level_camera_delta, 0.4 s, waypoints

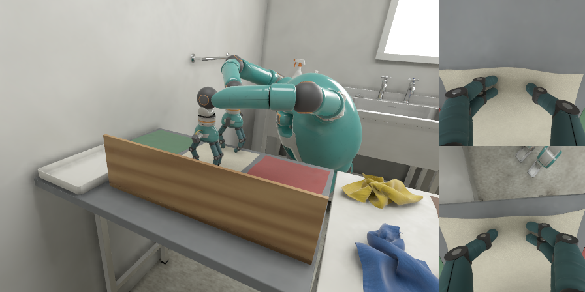R 67 408 983, 0 100 0, 88 0 -47, 47, tips 0 -33 146, 12 32 146, -12 31 146. L -29 408 813, -1 100 -1, -88 0 48, 47, tips 0 32 145, 12 -32 146, -12 -31 146. Base. Camera 425, 2 38 92, 100 -5 0

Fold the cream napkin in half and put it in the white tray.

R499503500499500499453t500530489i500476493m500476493 L500502501501500499489t500493499i500505500m500505499 B500500500
